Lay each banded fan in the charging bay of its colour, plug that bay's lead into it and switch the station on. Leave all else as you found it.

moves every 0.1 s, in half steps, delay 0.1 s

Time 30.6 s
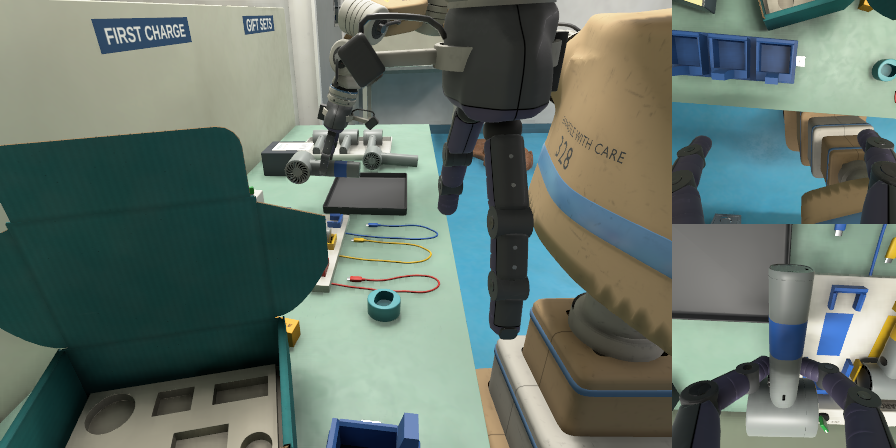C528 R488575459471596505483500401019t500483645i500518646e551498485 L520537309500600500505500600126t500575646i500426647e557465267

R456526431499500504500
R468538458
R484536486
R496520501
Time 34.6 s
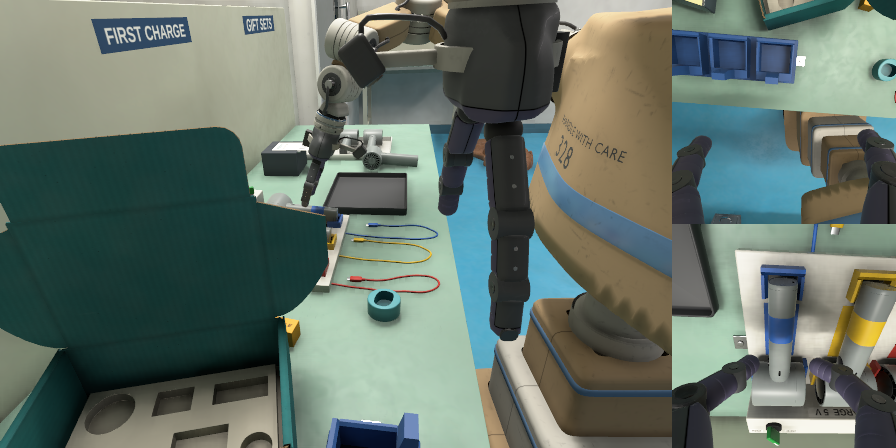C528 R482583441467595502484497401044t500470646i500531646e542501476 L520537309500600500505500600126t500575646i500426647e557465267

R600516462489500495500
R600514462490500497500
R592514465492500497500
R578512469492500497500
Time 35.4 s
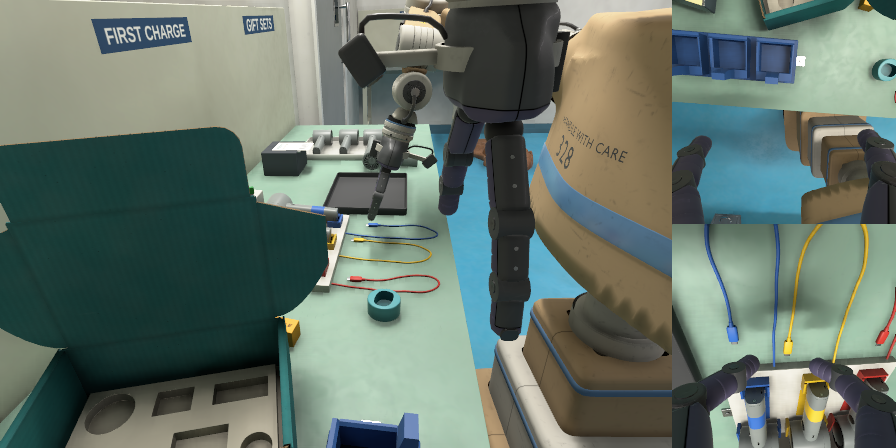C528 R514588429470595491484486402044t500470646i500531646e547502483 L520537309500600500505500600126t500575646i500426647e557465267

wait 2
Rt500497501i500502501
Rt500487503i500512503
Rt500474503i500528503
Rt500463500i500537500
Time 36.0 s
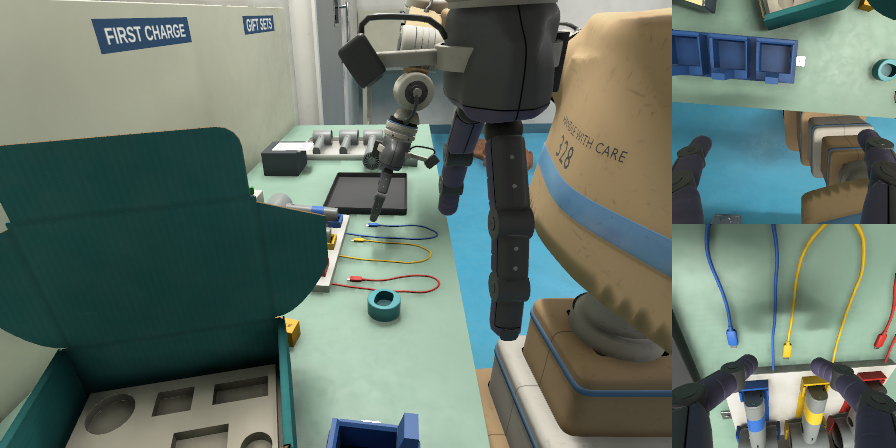C528 R515588429470595491484486402059t500462648i500537649e547502483 L520537309500600500505500600126t500575646i500426647e557465267

Rt500472498i500532497
Rt500483497
Rt500491497
Ri500502499
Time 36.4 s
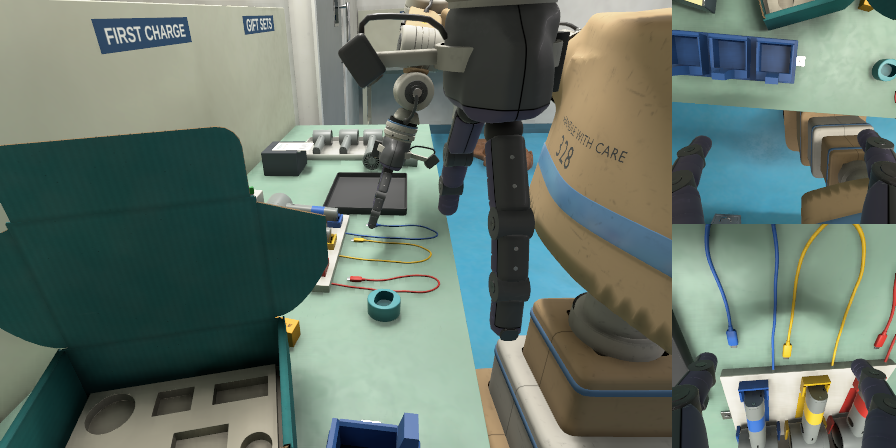C528 R515588429470595491484486402126t500429648i500572647e547502483 L520537309500600500505500600126t500575646i500426647e557465267

Rt500498499
R502506498e495502497
R500522498t500501500e491510495
R498536498
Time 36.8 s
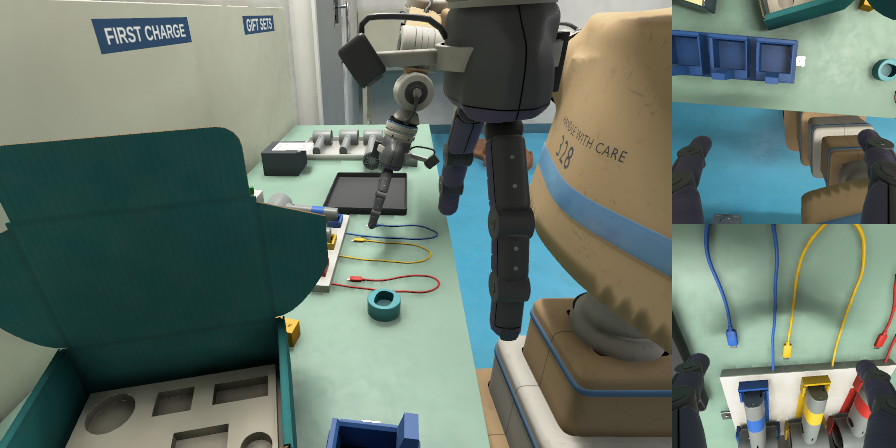C528 R514589429470595491484486402126t500425646i500574647e546503482 L520537309500600500505500600126t500575646i500426647e557465267

R498542498
R500538498
R502528500
R502516500
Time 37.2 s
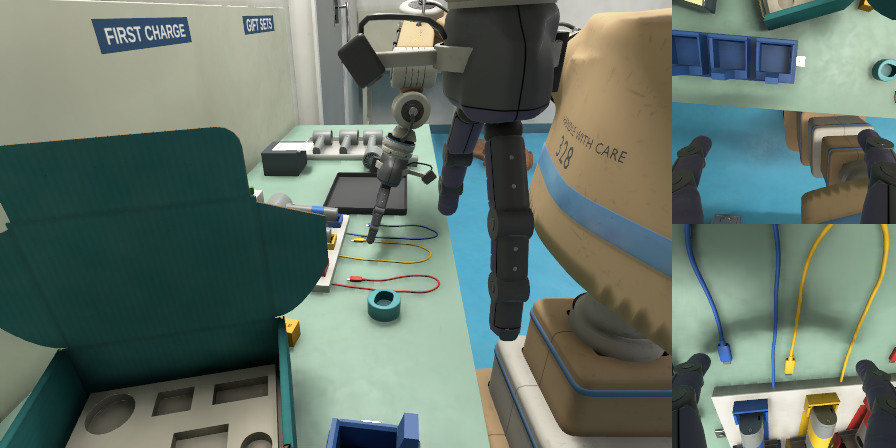C528 R514598429470595491484486402126t500426646i500574647e543509482 L520537309500600500505500600126t500575646i500426647e557465267

R502504500
hold
hold
R501482494t500512500i500488500
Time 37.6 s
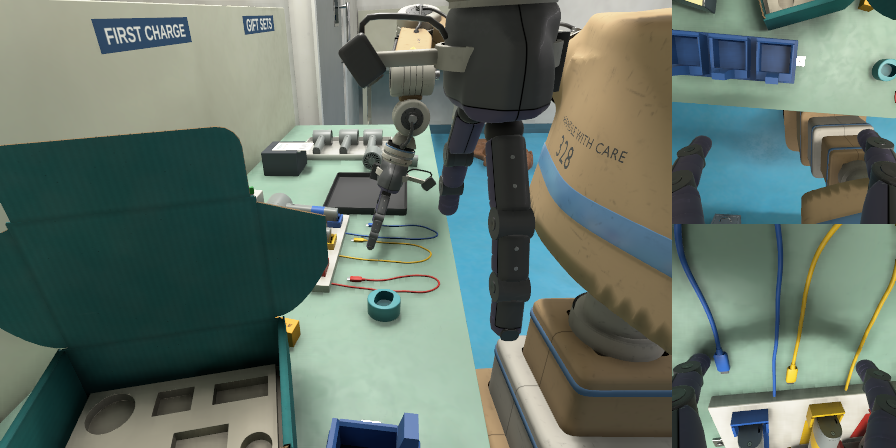C528 R514599429470595491484486402126t500425646i500574647e543510482 L520537309500600500505500600126t500575646i500426647e557465267

R499468482t500513500
R491468453505500503500t500511500i500489500
R485480425509500507500t500507500i500490500
R478494404513500508500t500506500i500489500e433480366
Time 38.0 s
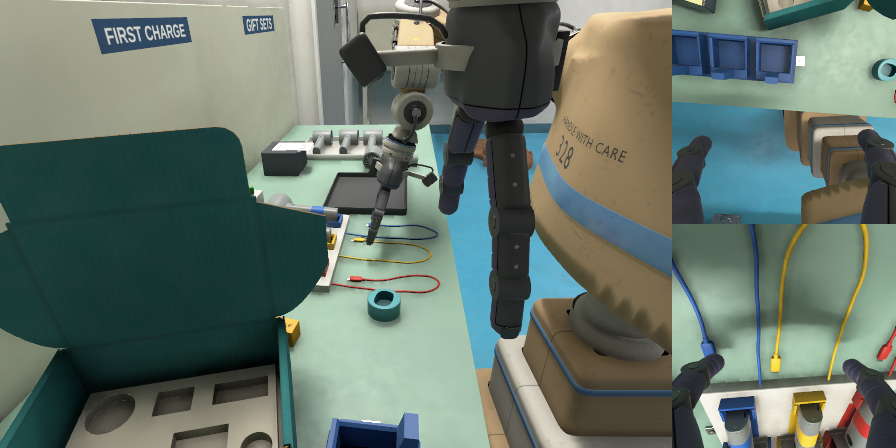C528 R512594420468595494484489402103t500440646i500559647e537504471 L520537309500600500505500600126t500575646i500426647e557465267

R477508396514500510500t500506500i500489500e442488349
R479514396514500510500t500506500i500489500e461484340
R480514404512500510500t500507500i500489496e480490355
R485508423509500509500t500507500i500489492
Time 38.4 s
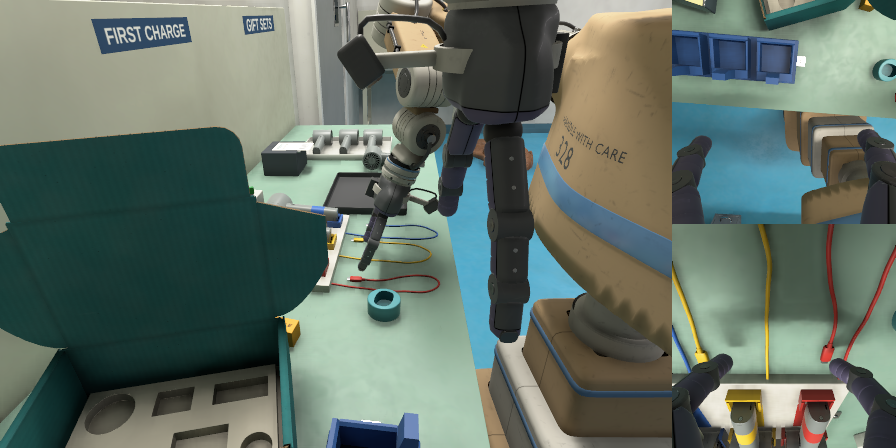C528 R506597399462592504484498401081t500448646i500545646e528501439 L520537309500600500505500600126t500575646i500426647e557465267

R491506449505500505500t500508500i500487485
R496502474t500508496i500489487
R501498494500500502500t500508493i500490491
Rt500508490i500490497
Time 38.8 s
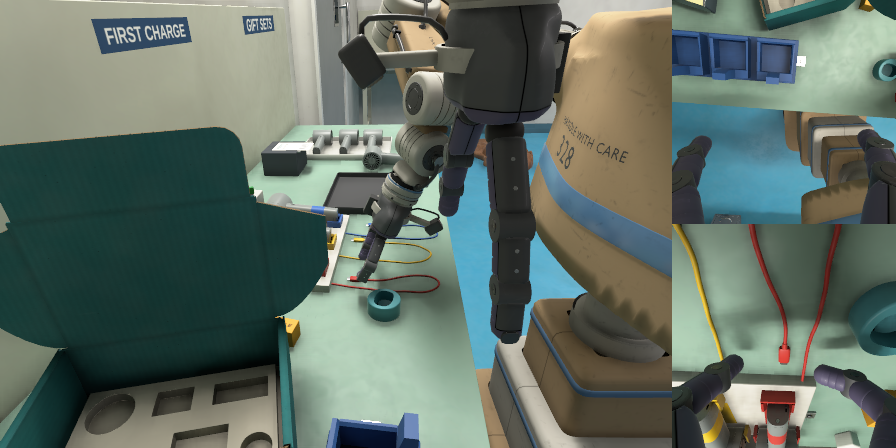C528 R505598392460591506484500401055t500458643i500530631e528503430 L520537309500600500505500600126t500575646i500426647e557465267

R502498502t500512487i500489499
Rt500510490i500495500
Rt500508494i500495500
Rt500505498
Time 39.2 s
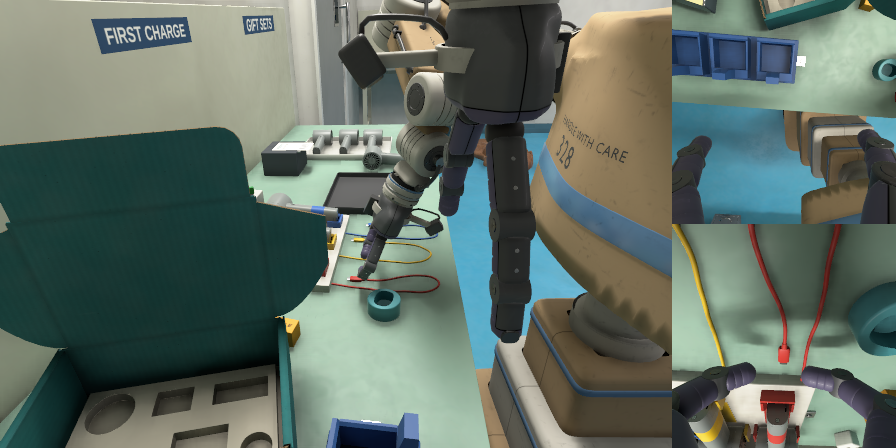C528 R505598392460591507484500401035t500470630i500522630e528503429 L520537308500600500505500600126t500575646i500426647e557465267

Rt500505500
Rt500505500
R503498504t500504500i500498499
Rt500507498i500492496
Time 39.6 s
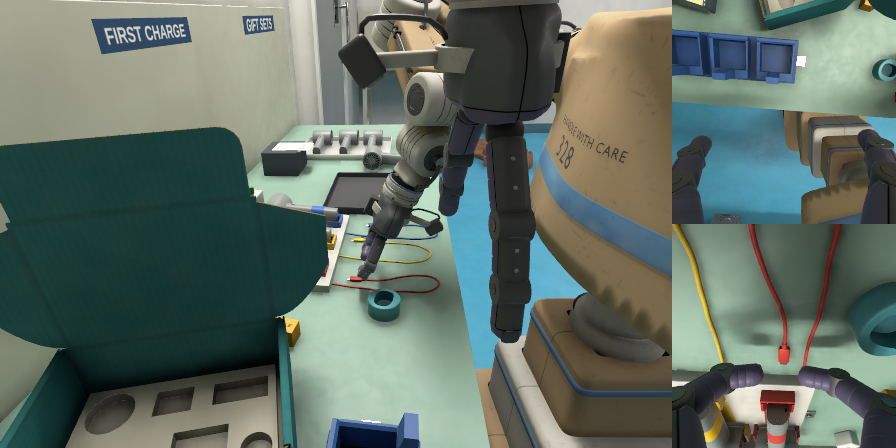C528 R505598392460591506484500401025t500477630i500519630e528503430 L520537308500600500505500600126t500575646i500426647e557465267

Rt500501500i500498500
Rt500504498i500493497
Rt500500501i500504502
R500506502
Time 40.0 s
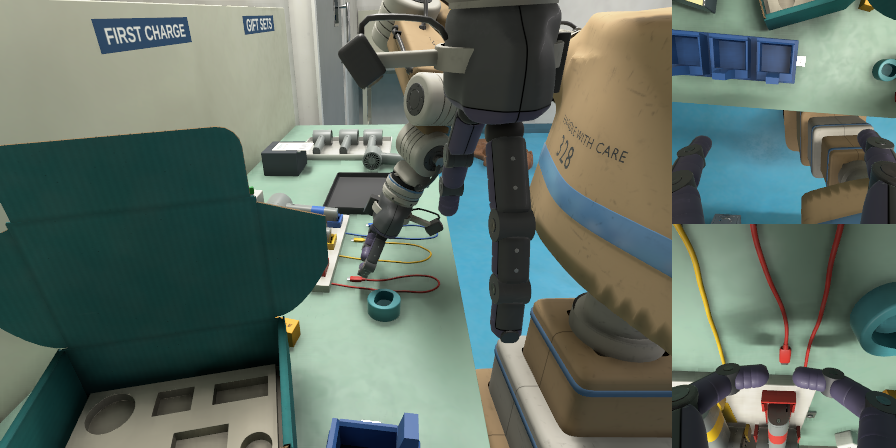C528 R505598392460591506484500401016t500481628i500513628e528503430 L520537308500600500505500600126t500575646i500426647e557465267

R496520503500502500500
R494528503i500503501
R498526502500502500500
R503516506500506500500
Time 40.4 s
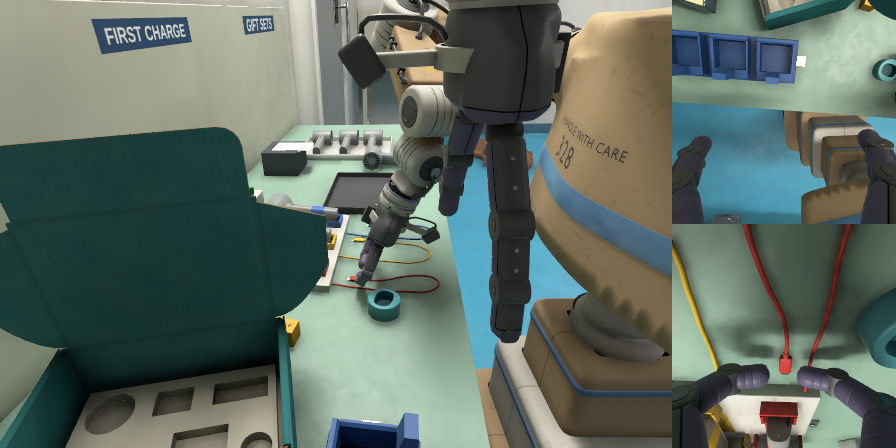C528 R504603393460591507483500401022t500480630i500519630e527507429 L520537308500600500505500600126t500575646i500426647e557465267

R504506512500512500500
R504500516500514500500
R504498516500516500500
R504498516500516500500e501496496
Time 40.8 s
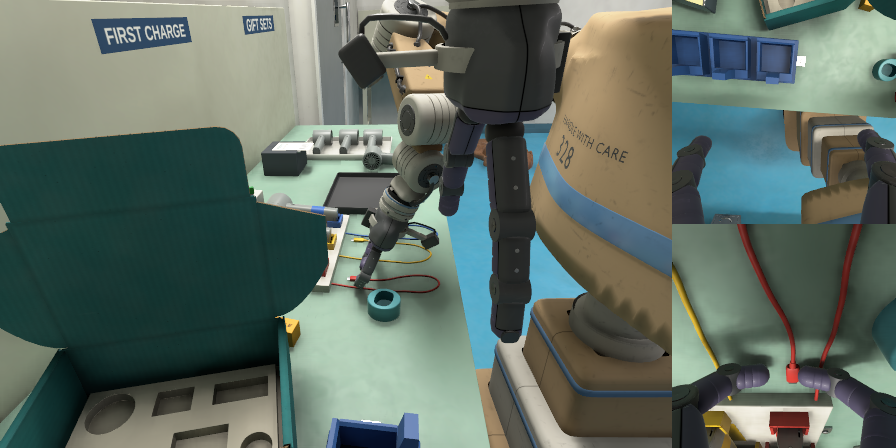C528 R504604395461591510475500403022t500480630i500519630e527508429 L520537308500600500505500600126t500575646i500426647e557465267

R504498516500516500500e503490494
R504498512500512502500e503488494
R503498504500502502500e503490494
R502502498500496500500e501494496
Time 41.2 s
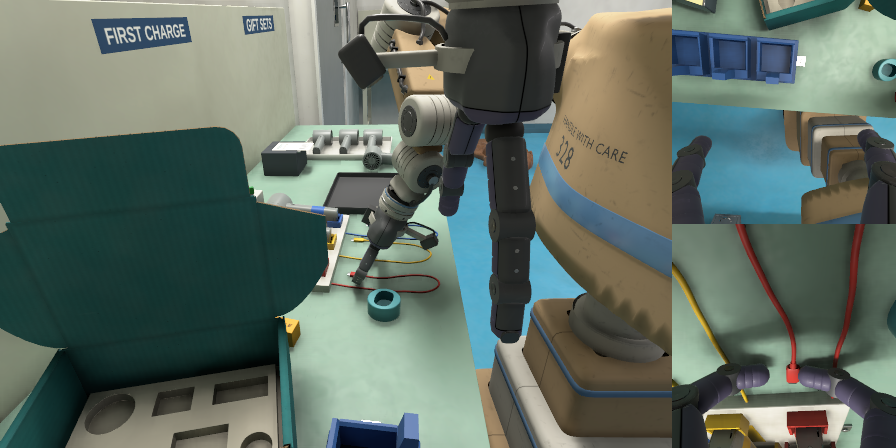C528 R505604397461591514466500406022t500480630i500519630e527506427 L520537308500600500505500600126t500575646i500426647e557465267

R501504496500494500500
R502504498500496500500
hold
hold
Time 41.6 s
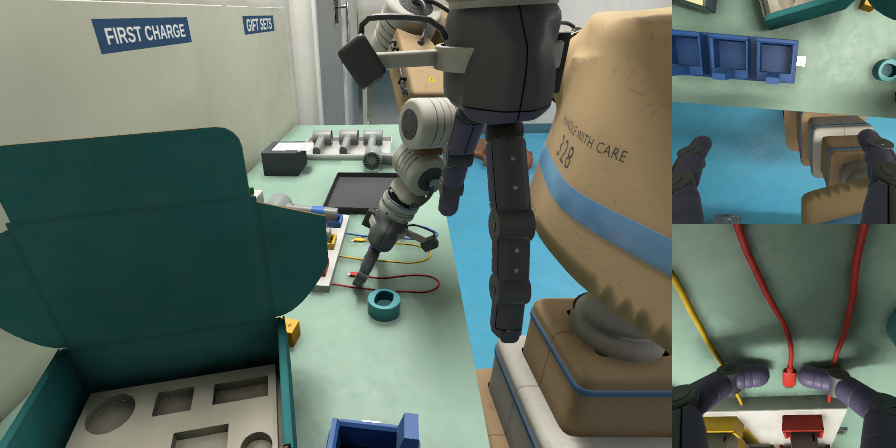C528 R504605396461591513469500405022t500480629i500519630e527506426 L520537308500600500505500600126t500575646i500426647e557465267

Rt500506501i500496501
R502502500
Ri500496500
R502504502t500503500i500495500
hold
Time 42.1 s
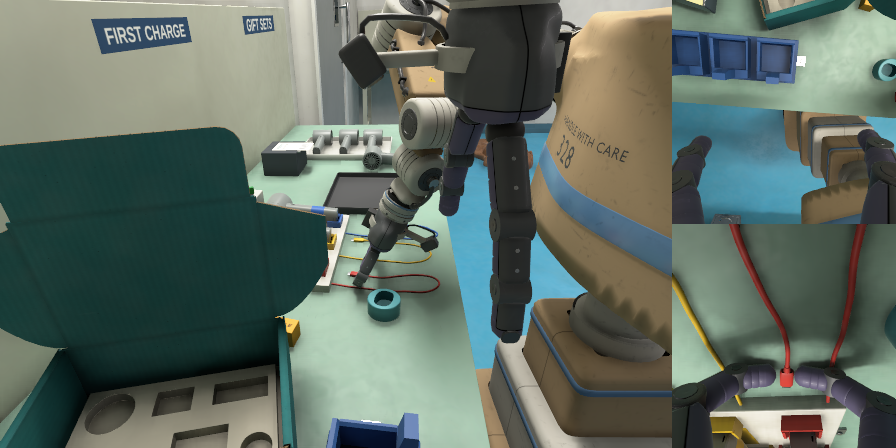C528 R504605396461591513469500405013t500486630i500515630e527506426 L520537308500600500505500600126t500575646i500426647e557465267

R502504502i500496501
Rt500498501i500500501
Rt500505497i500490495
R502506502t500512492i500480486
Rt500517488i500474480
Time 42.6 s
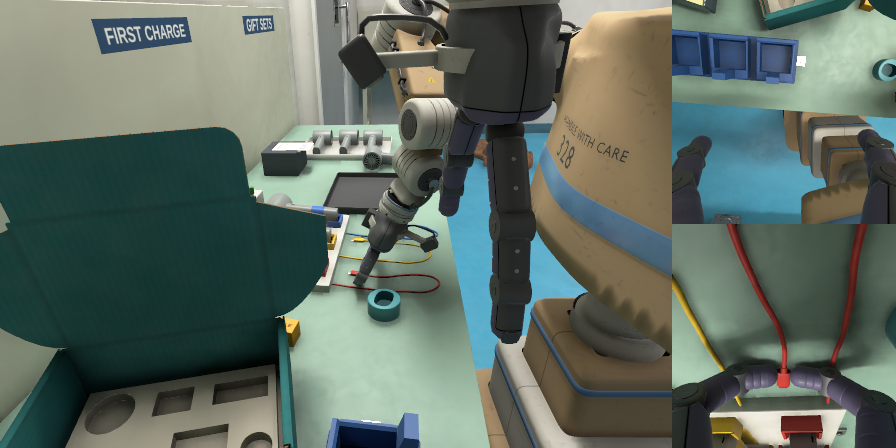C528 R504606396461591513469500405007t500488628i500511629e527506426 L520537308500600500505500600126t500575646i500426647e557465267

hold
Rt500518489i500473481
hold
hold
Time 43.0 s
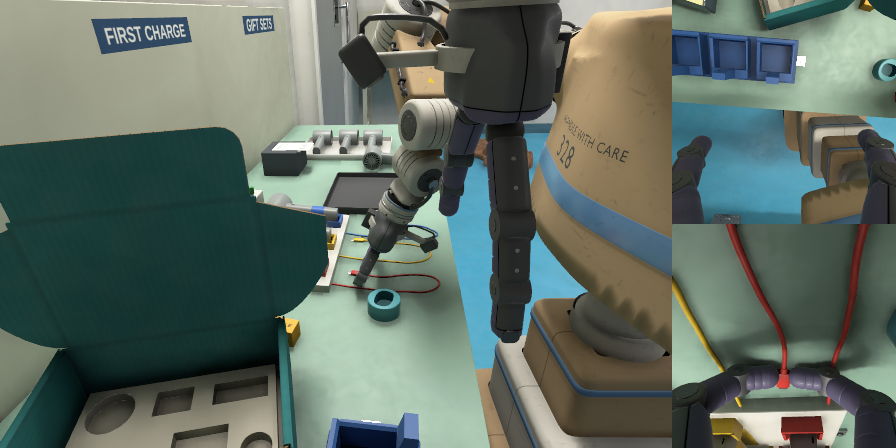C528 R504606396461591513469500405007t500488628i500512629e527506426 L520537308500600500505500600126t500575646i500426647e557465267

hold
R502492502495504497500
R500482502489508493500
R496466503480514489500t500516488i500474480
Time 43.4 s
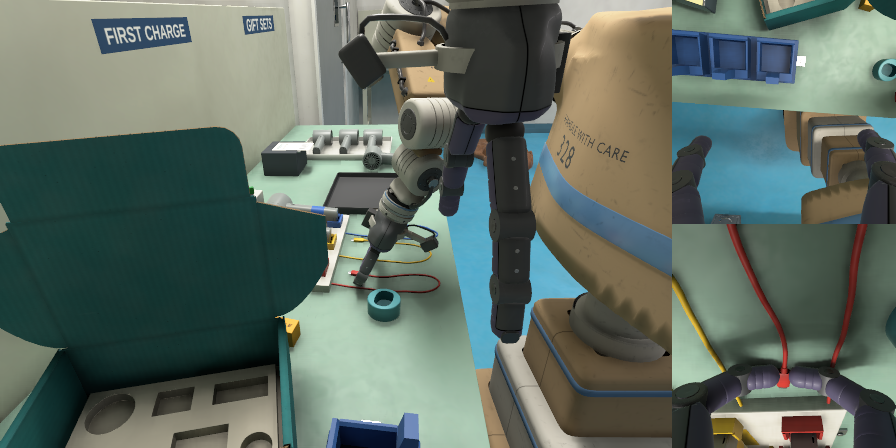C528 R504605396463592511467498406006t500489629i500511630e527505429 L520537308500600500505500600126t500575646i500426647e557465267

R492452503474518486500t500513491i500478484
R485444506467524480500t500509494i500483489
R475442506463528479500t500507495i500487491
R465440507460530477500t500508494i500485490
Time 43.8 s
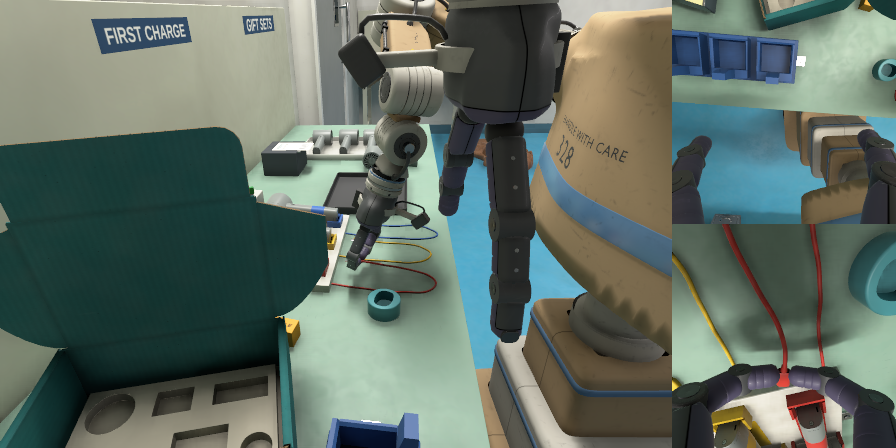C528 R502595396475597497453485413006t500488629i500511630e529501447 L520537308500600500505500600126t500575646i500426647e557465267

R459446508460530475500t500508495i500486491
R453452509458530476500t500507495i500487492
R447458510458530476500t500508495i500485491
R445466510460530477500t500510493i500483488e504524532
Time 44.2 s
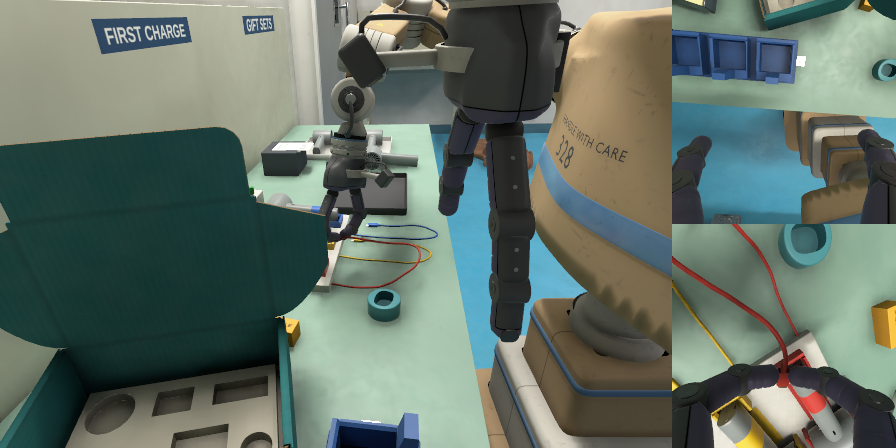C528 R494586397487596476434473430007t500488629i500511630e532502458 L520537309500600500505500600126t500575646i500426647e557465267

R443472510460530477500t500509495i500485491e501528522
R443476510458530478500t500510493i500483488e498534514
R443482510458532476500t500512492i500480486
R445486508458532478500t500514490i500477483
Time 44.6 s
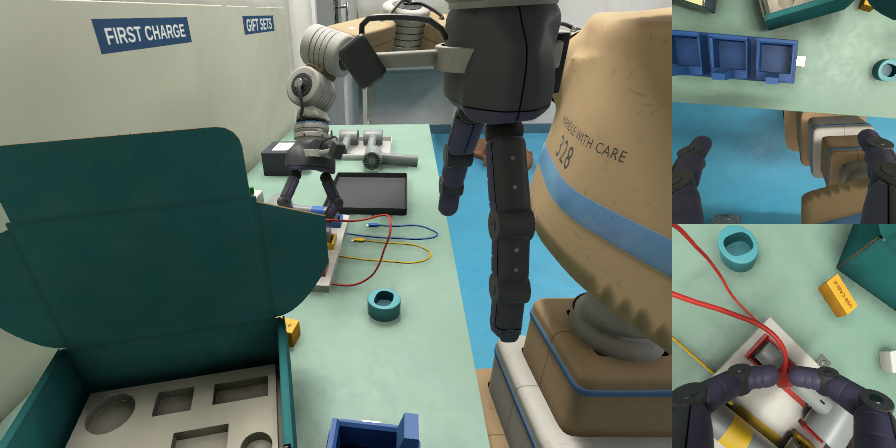C528 R480579399496585447414470459006t500488629i500511630e532510464 L520537309500600500505500600126t500575646i500426647e557465267

R449494507460530477500t500516488i500475480
R453500509460530477500t500518487i500473478
R460506506460530477500
R466510505458532478500t500519486i500471477
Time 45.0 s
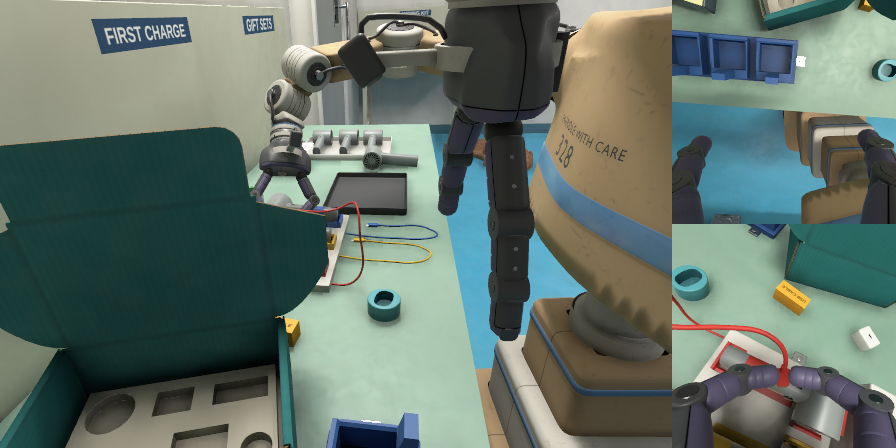C528 R469578400495568426403478486006t500488629i500511630e530521463 L520537309500600500505500600126t500575646i500426647e557465267

R474514504461530479500
R484516504467526482500
R492514501474520486500
R498510500481514491500t500516489i500475481
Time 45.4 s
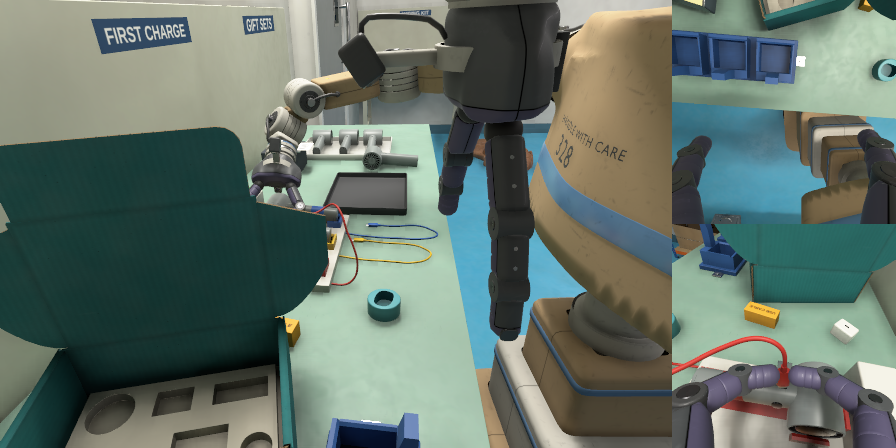C528 R464581400488548413401492510006t500488630i500511631e531533465 L520537309500600500505500600126t500575646i500426647e557465267

R502506500487510494500t500513491i500479485
R504502499494506497500t500510494i500484489
Rt500509495i500485491
hold
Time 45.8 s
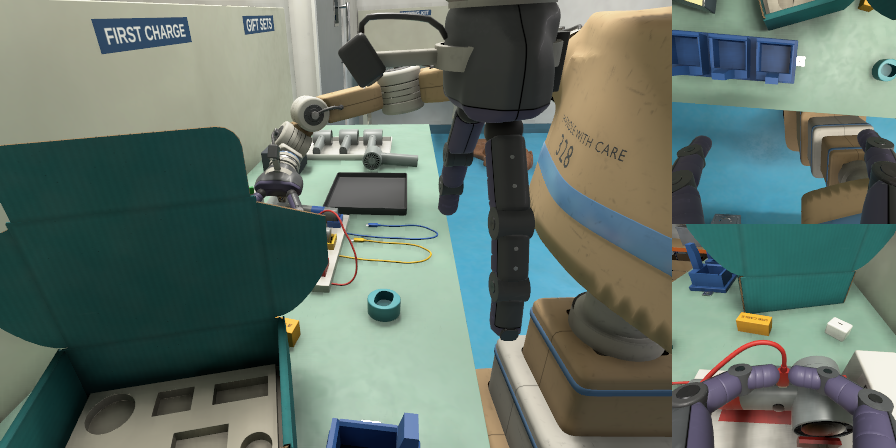C528 R463582400484541410401498516006t500488630i500511631e533536466 L520537309500600500505500600126t500575646i500426647e557465267

R504498499500500500500t500510494
hold
R504498497
R505500493502502500500
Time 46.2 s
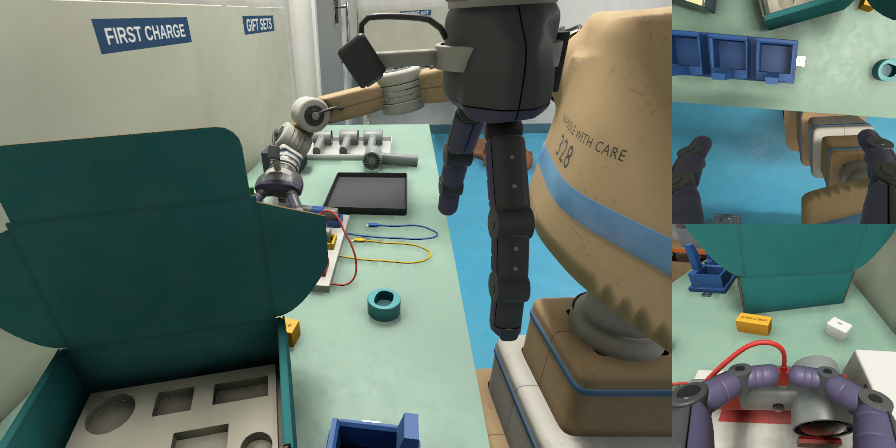C528 R463583400484541410401498516006t500488630i500511631e533536466 L520537309500600500505500600126t500575646i500426647e557465267

R505504491504506497500
R505506493
R504506497
R502504500
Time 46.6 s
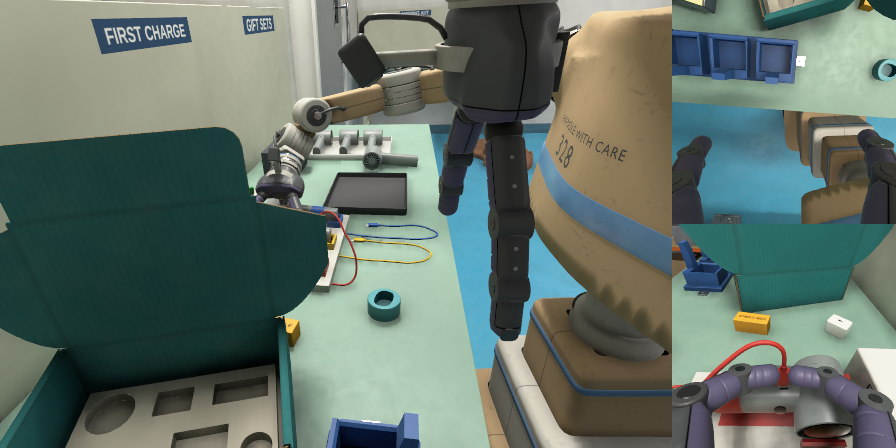C528 R463584399482543411402499519006t500488630i500511631e533537467 L520537309500600500505500600126t500575646i500426647e557465267

R502504500
Rt500511493i500483489
Rt500513492i500480487
R502500500t500515490i500477484
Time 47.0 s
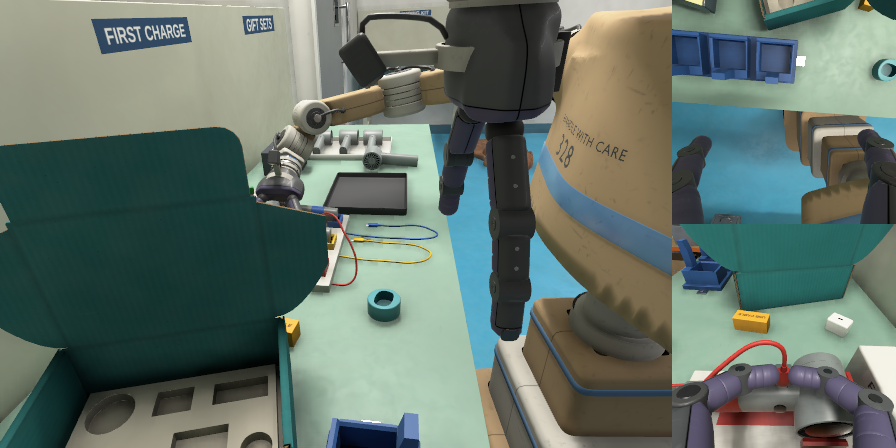C528 R463585399482543411402499519006t500488630i500511631e533538466 L520537309500600500505500600126t500575646i500426647e557465267

R500500500t500516489i500475482
Rt500518487i500473479
R498500500t500520485i500470475
hold
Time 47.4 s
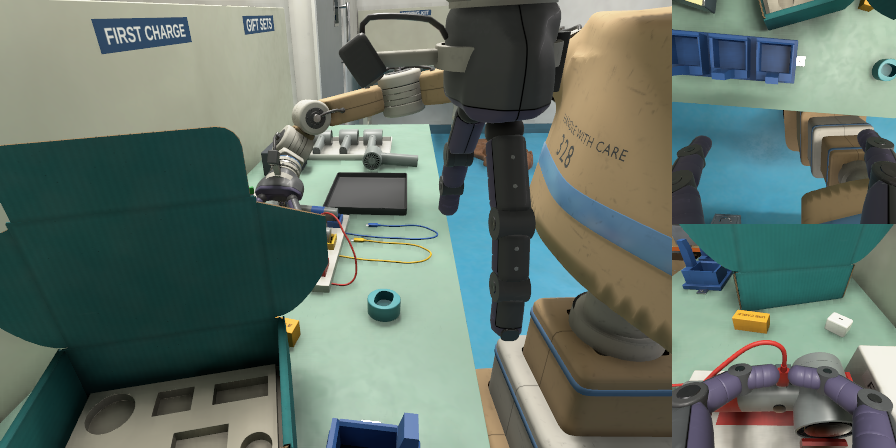C528 R463585399483543411402499519006t500488630i500511631e533537465 L520537309500600500505500600126t500575646i500426647e557465267

hold
hold
R504500499501500508500
R506502499500498512500
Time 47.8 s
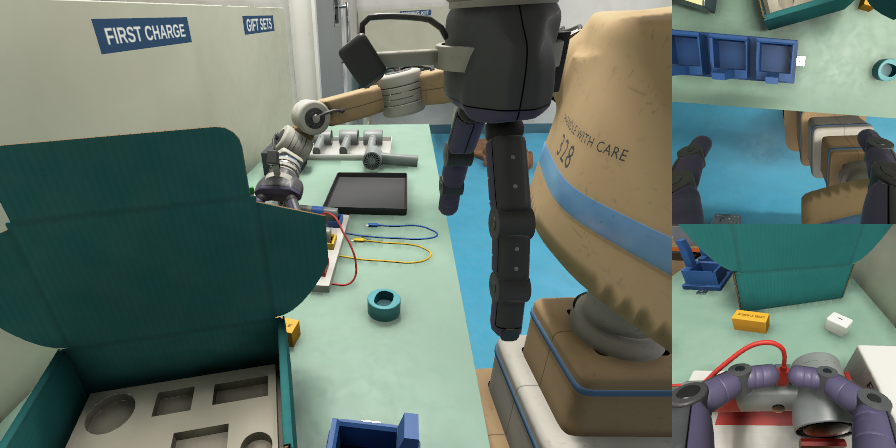C528 R463585399483543411402499519006t500488630i500511631e533538466 L520537309500600500505500600126t500575646i500426647e557465267

R506504501500498512500
R506506499501500508500
R506508499501500506500
R504510501501500504500
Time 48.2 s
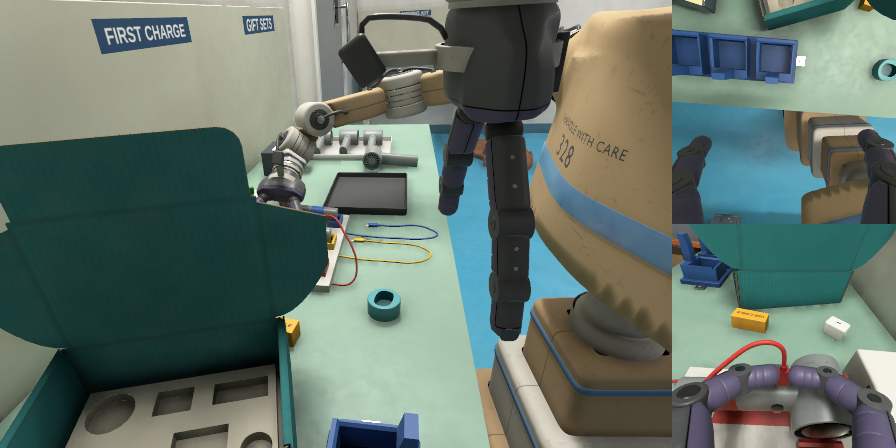C528 R463585399480542411402491518006t500488630i500511631e535539469 L520537309500600500505500600126t500575646i500426647e557465267

R504514499501500504500
R504514499
R504516499
R504518499502500500500
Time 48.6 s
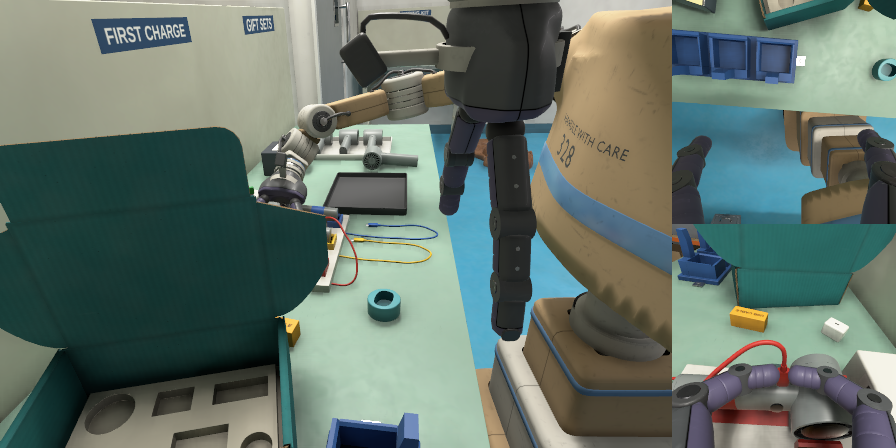C528 R463585399479541411402488518006t500488630i500511631e535540469 L520537309500600500505500600126t500575646i500426647e557465267

R504516499
hold
hold
hold
R502508500t500518487i500473478
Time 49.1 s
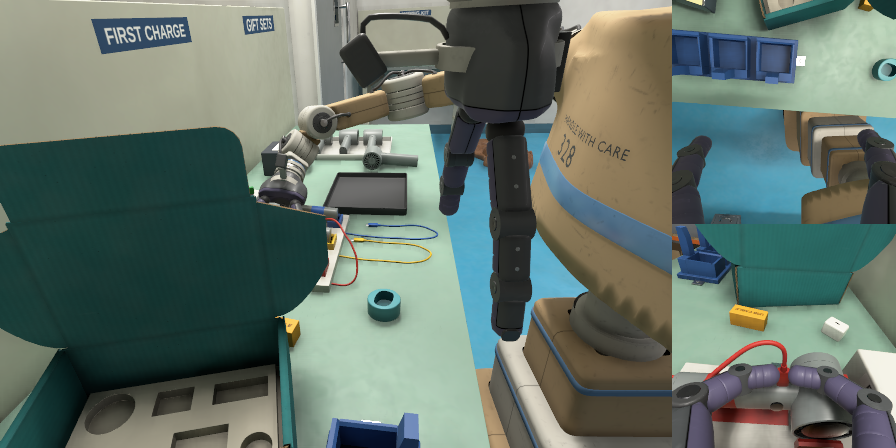C528 R463586399479541411402488518006t500488630i500511631e535540469 L520537309500600500505500600126t500575646i500426647e557465267

R502504502t500509493i500485489
R502502502t500497500i500502498
R505500503t500492501i500508500
R507492509505496503500t500492501i500510500
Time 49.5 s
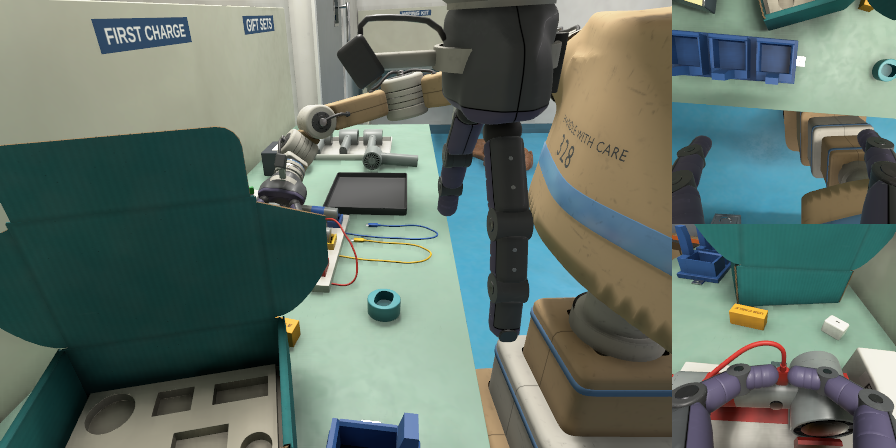C528 R463586400479542412402489518010t500485630i500512629e535540469 L520537309500600500505500600126t500575646i500426647e557465267

R510482515511492507500i500508501
R514472524518486512500t500498500i500503501
R521466533524480515500
R528460540531476518500
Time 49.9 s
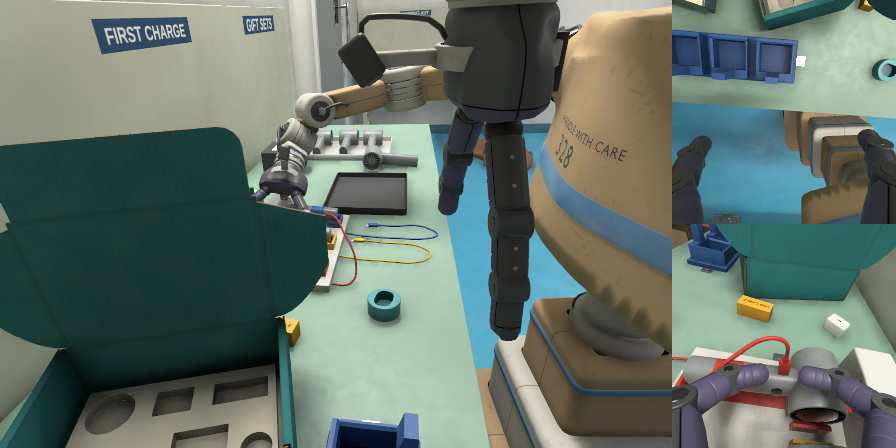C528 R465583404483548414402481509023t500480630i500520631e535536471 L520537309500600500505500600126t500575646i500426647e557465267

R536460543537472521500t500501500
R544466542540470523500
R552472539540468523500e515426518
R556480537540468523500
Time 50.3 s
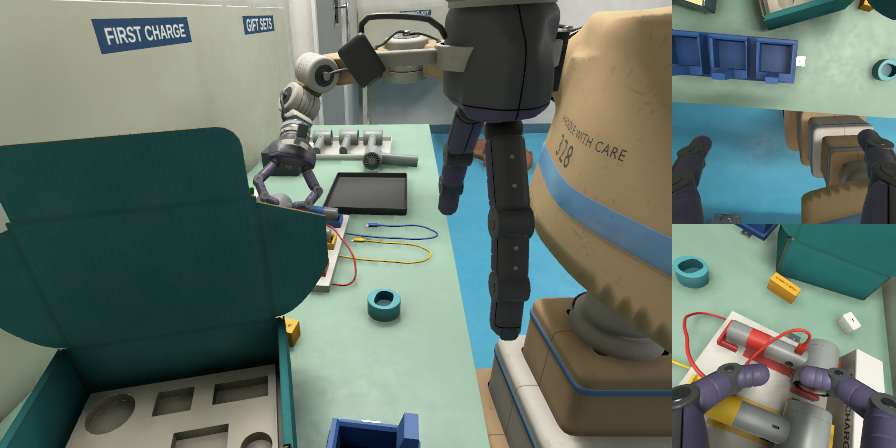C528 R474576414490570429408466480022t500480630i500519631e538518477 L520537309500600500505500600126t500575646i500426647e557465267

R557486530539470521500
R560492526539470521500
R562498524542470522500
R561506520539470521500
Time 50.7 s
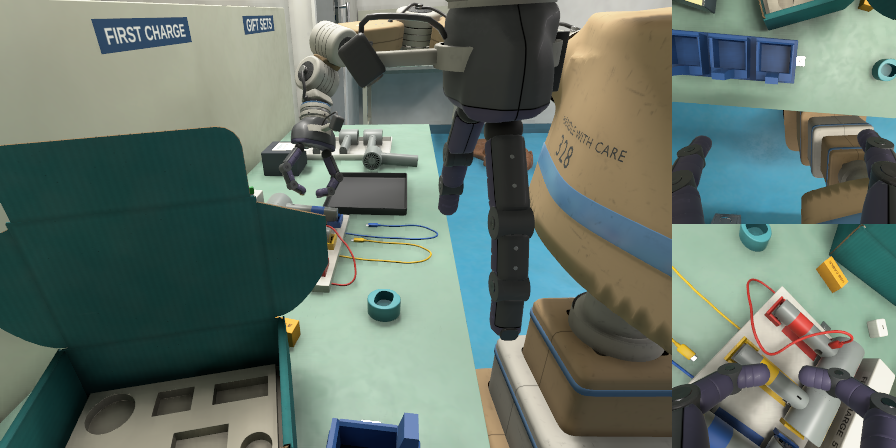C528 R486575421490585449422461451022t500481630i500519631e543507481 L520537309500600500505500600126t500575646i500426647e557465267

R561512516539468521500
R556518512539470521500
R554526511540470523500e503476494
R552534509540470523500
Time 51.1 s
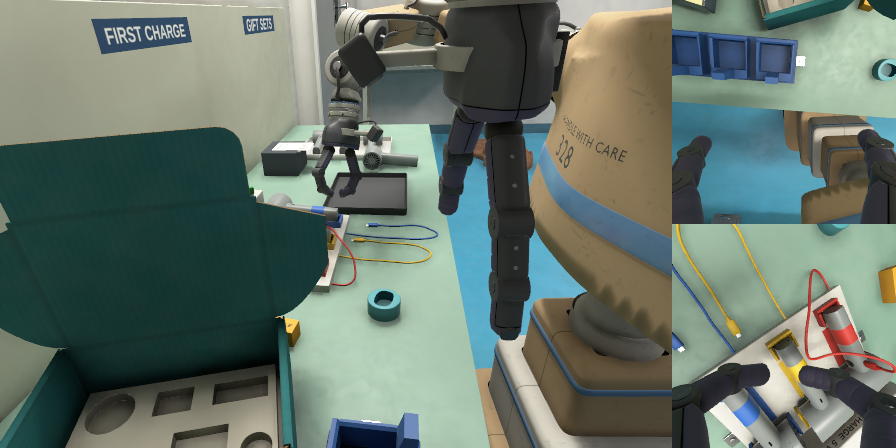C528 R497580425484595472441468426022t500481630i500519631e546502482 L520537309500600500505500600126t500575646i500426647e557465267

R548540507540470523500
R541546504540470523500
R535550503539470521500
R526552500537472521500
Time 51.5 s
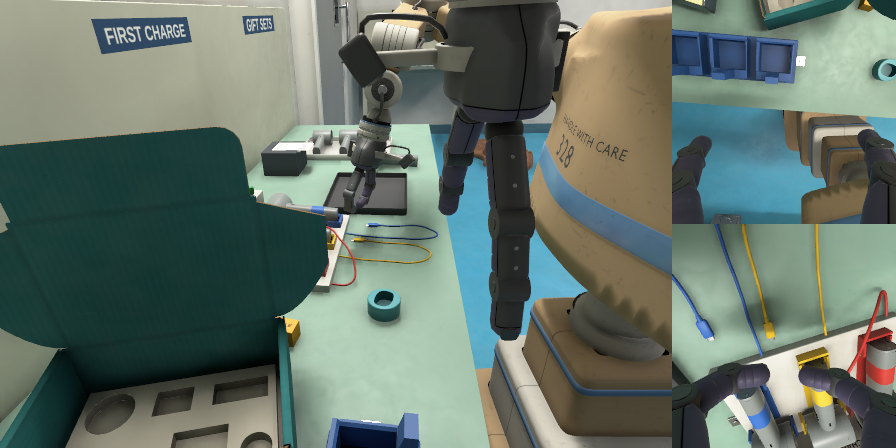C528 R506590427472596495464484408022t500481630i500519631e541501476 L520537309500600500505500600126t500575646i500426647e557465267

R518552499533476520500
R512542500524482515500
R506528499516488510500e476510457
R504512499509494505500e486506476
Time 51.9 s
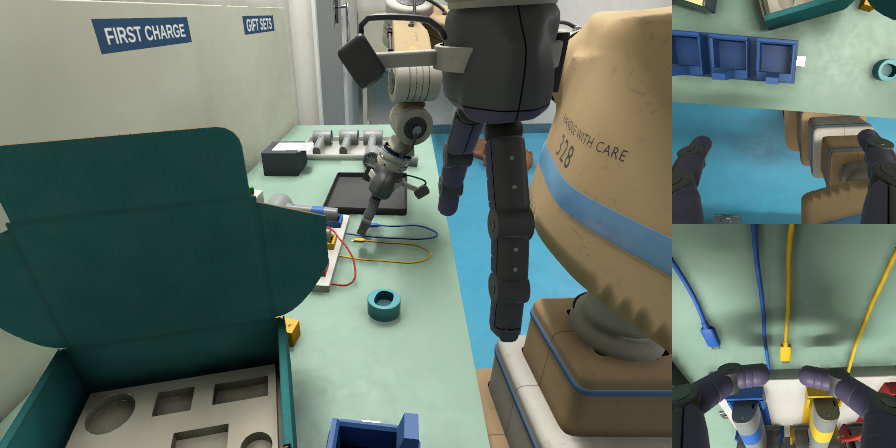C528 R508598427462592507477498403022t500481630i500519631e535504467 L520537309500600500505500600126t500575646i500426647e557465267

Re495502491
R502498500
hold
hold
hold
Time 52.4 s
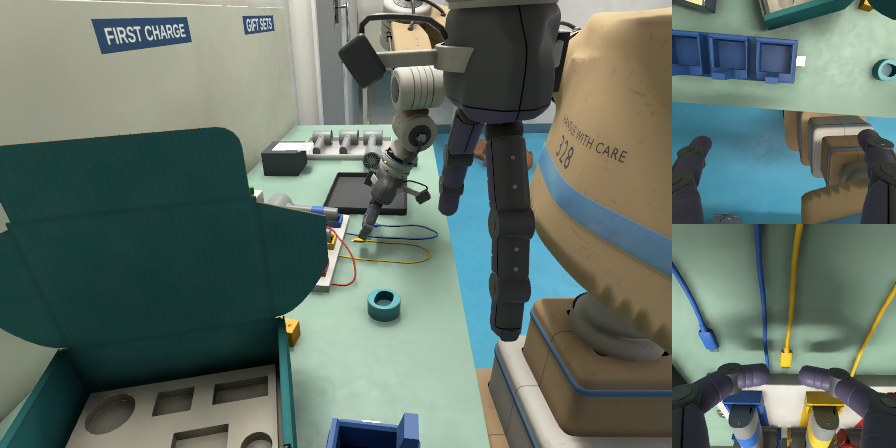C528 R508600427461592508479500402022t500481630i500519631e533504463 L520537309500600500505500600126t500575646i500426647e557465267

hold
R502498498
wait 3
R502508500500498500500
R500518498500496500500
